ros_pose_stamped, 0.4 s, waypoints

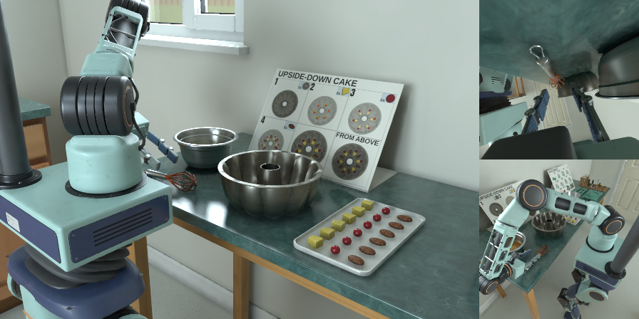R 330 211 65, 3 -92 -40, 100 3 1, 53. Base. Camera -386 -697 473, 71 62 -34, 66 -75 0
pose: {position: {x: 0.3303, y: 0.2112, z: 0.0646}, orientation: {x: 0.584, y: 0.598, z: -0.379, w: 0.397}}
gripper: {position: 0.0529}
base: {forward: 0.0000, left: 0.0000, turn_left: 0.000}

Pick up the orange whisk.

pose: {position: {x: 0.3260, y: 0.2101, z: 0.0306}, orientation: {x: 0.593, y: 0.590, z: -0.384, w: 0.390}}
base: {forward: 0.0001, left: -0.0002, turn_left: 0.000}
